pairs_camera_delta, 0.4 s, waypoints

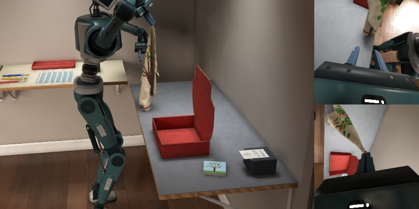R -28 -455 2354, 52 73 44, 59 -68 42, 2. L -80 -290 2733, 11 88 -47, -98 1 -22, 42. Base. Camera 996, -1 -93 -38

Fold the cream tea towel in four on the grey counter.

R: position x=+33 y=+66 z=-30 rotation rx=-3.3 ry=-0.1 rz=+2.6 grip=-2 | L: position x=+14 y=+57 z=-50 rotation rx=+11.1 ry=-22.5 rz=+9.8 | base forward=+0 left=+0 turn_left=+0.0
